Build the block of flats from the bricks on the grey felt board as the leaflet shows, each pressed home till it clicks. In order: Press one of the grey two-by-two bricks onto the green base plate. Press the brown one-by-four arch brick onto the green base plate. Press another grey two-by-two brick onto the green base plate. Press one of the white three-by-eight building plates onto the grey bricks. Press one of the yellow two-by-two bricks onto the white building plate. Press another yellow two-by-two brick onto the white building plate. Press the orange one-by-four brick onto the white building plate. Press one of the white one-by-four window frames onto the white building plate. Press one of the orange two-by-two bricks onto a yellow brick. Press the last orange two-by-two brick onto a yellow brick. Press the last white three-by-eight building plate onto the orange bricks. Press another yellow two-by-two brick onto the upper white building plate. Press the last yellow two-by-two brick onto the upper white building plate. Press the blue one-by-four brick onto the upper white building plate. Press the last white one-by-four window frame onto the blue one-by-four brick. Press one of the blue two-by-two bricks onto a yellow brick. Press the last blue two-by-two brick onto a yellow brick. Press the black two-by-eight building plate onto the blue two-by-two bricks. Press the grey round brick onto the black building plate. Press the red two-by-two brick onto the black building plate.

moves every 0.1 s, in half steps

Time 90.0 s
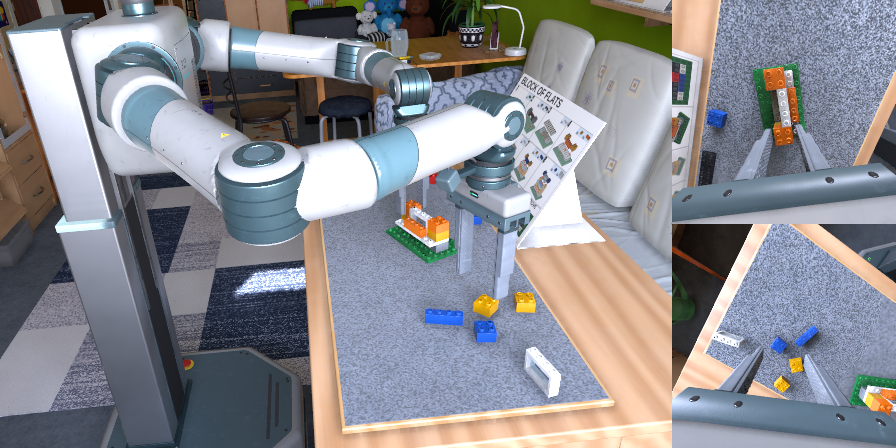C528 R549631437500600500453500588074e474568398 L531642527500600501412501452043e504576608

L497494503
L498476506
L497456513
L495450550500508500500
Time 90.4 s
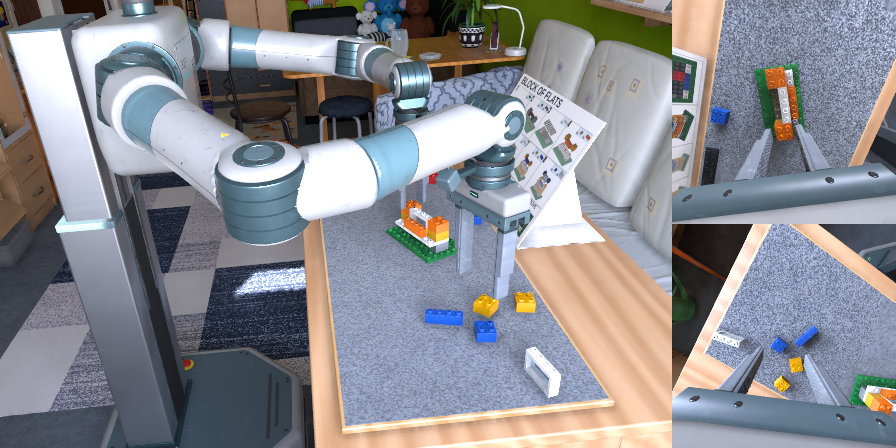C528 R549631438500600500453500588074e474568398 L531638528500600500412500452043e505575609

L492458592500518500500
L488480630499528502500
L484500648499534502500
L484516655499538502500
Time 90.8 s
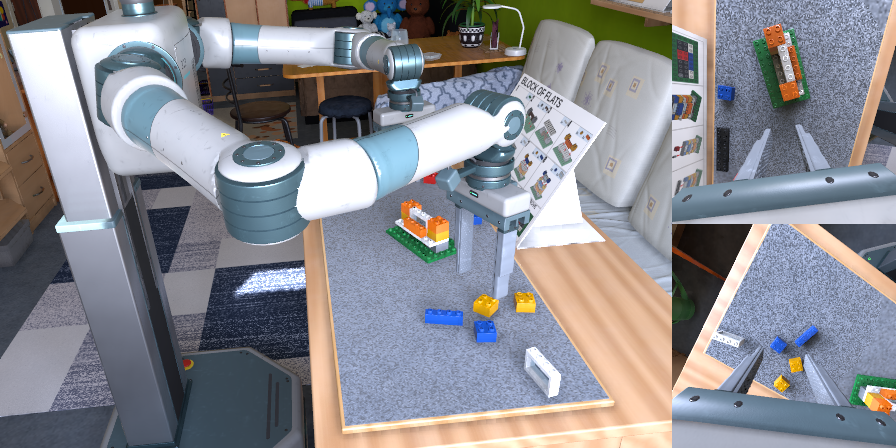C528 R549631438500600500453500588074e474568398 L529635550501600500405500467043e502572627

L484522655502542501525
L484524655502544501500
L485522656502544501500
L485522656502544501500
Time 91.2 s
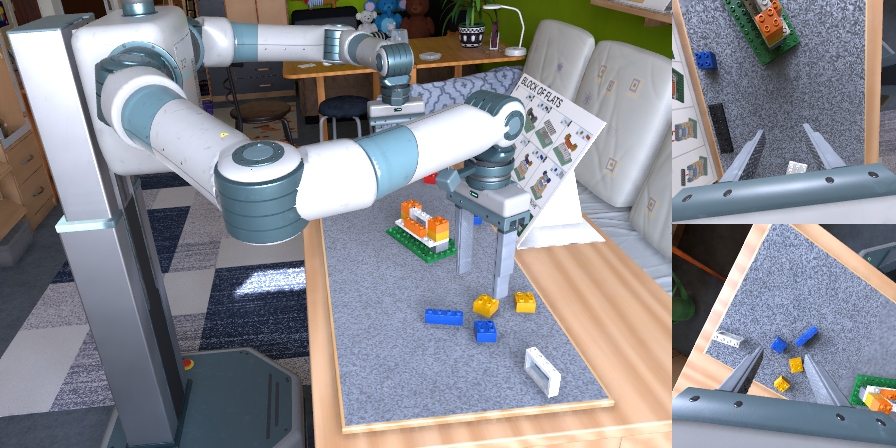C528 R549631438500600500453500588074e474568398 L527639576500600500400500493068e493574651

L485522656500544500500
L485522656500542500500
L485524653502540501500
L486526639502534501500
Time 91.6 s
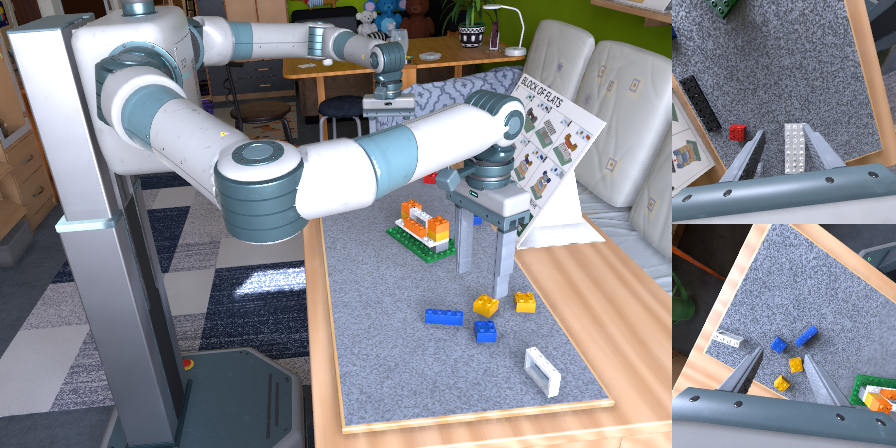C528 R549631438500600500453500588074e474568398 L525643603500600500402500518068e479574672

L487530616502528501500
L492536579500518500500
L494538545
L498528519
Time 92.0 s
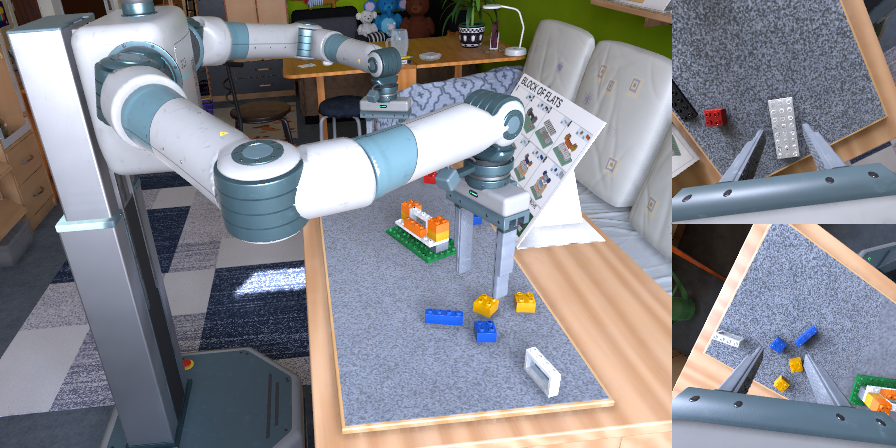C528 R549631438500600500453500588074e474568398 L524649616500600499404500528068e469575681

L499514504
hold
hold
hold
L496512502
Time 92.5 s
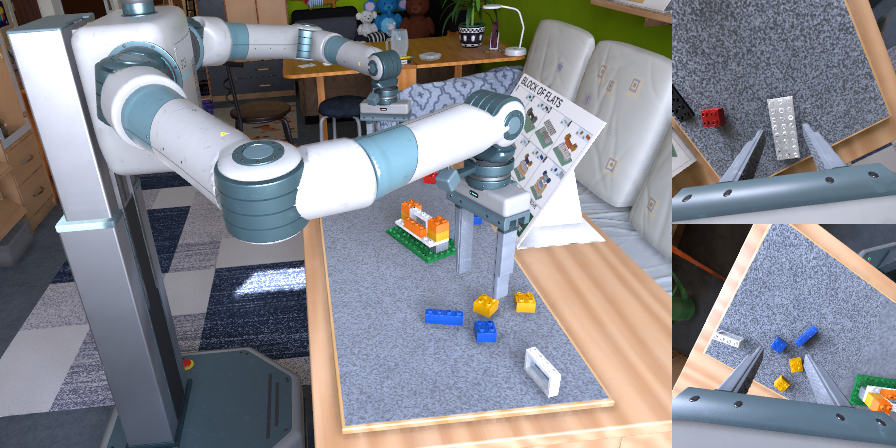C528 R549631438500600500453500588074e474568398 L524651616500600500404500528068e469576681

L497524503
L497532503
L499528502
L497518500
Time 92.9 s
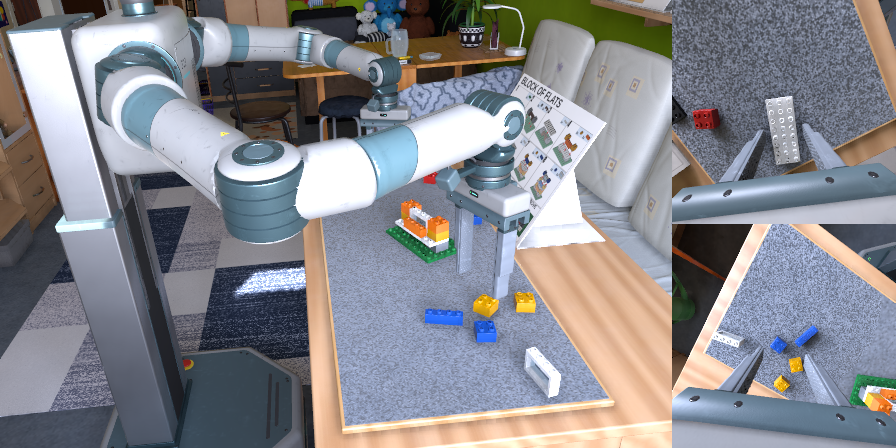C528 R549631438500600500453500588074e474568398 L524655617500600500404500528068e469578681

hold
hold
L499498502500500500460
L499498502500500500460
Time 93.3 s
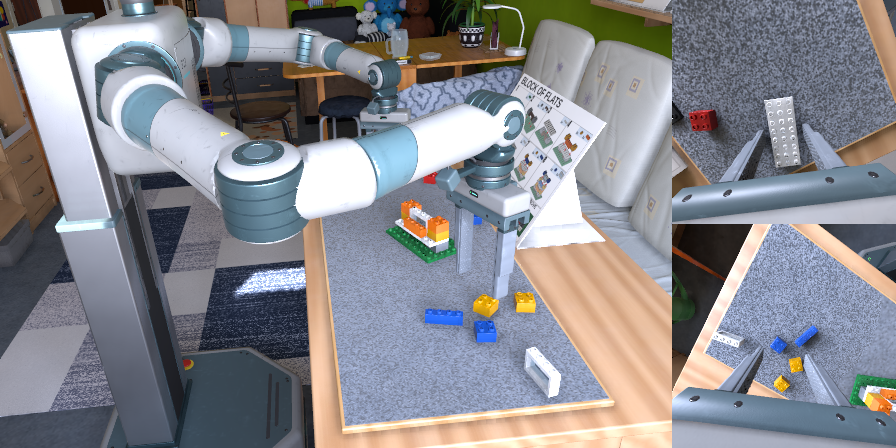C528 R549631438500600500453500588074e474568398 L524656617500600500404500528057e468579681

L499498502500500500460
L497498500500500500490
L497498500500500500490
L497498500500500500490
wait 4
L498476499
L501454493e510474498
